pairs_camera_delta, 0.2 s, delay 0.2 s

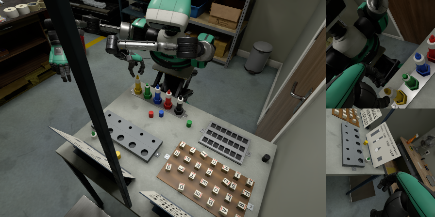R -455 -161 912, -13 67 73, 26 73 -63, 51, tips 15 15 124, 23 80 125, 6 82 125, -10 40 66, -22 39 60. L -140 -188 1013, -3 67 74, -75 47 -46, 29, tips 17 -25 125, 25 -69 126, 6 -68 125, -10 -43 56, -22 -42 51. Base. Camera 1639, 3 -67 -75

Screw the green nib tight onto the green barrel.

R: position x=+48 y=+78 z=-33 rotation rx=-1.2 ry=-7.9 rz=-4.3 grip=-8 thumb thumb_x=+0 thumb_y=+3 thumb_z=+0 index index_x=+0 index_y=-4 index_z=+0 middle middle_x=+0 middle_y=-4 middle_z=+0 ring ring_x=+0 ring_y=+0 ring_z=+0 little little_x=+1 little_y=+1 little_z=-1 | L: position x=+57 y=-7 z=-44 rotation rx=+1.4 ry=-24.2 rz=-27.5 grip=+18 thumb thumb_x=-1 thumb_y=+8 thumb_z=+0 index index_x=-1 index_y=-9 index_z=+0 middle middle_x=+0 middle_y=-9 middle_z=+0 ring ring_x=+0 ring_y=+3 ring_z=+8 little little_x=+1 little_y=+2 little_z=+6 | base forward=+0 left=+0 turn_left=+0.0
